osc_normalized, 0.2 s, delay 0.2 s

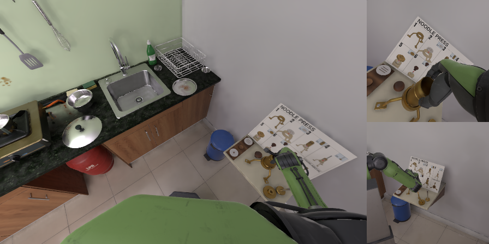R 387 -485 184, 2 -8 -100, 65 -76 7, 54, tips 15 12 125, 24 81 125, 6 81 126, -10 40 66. Base. Camera 118 5 918, 54 4 -84, 7 -100 0

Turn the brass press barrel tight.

[0.002, 0.000, 0.003, -0.005, -0.002, 0.006, 0.27, 0.016, 0.165, -0.061, -0.007, -0.086, -0.018, -0.007, -0.079, -0.025, 0.000, 0.000, -0.006, 0.000, 0.000, 0.000]
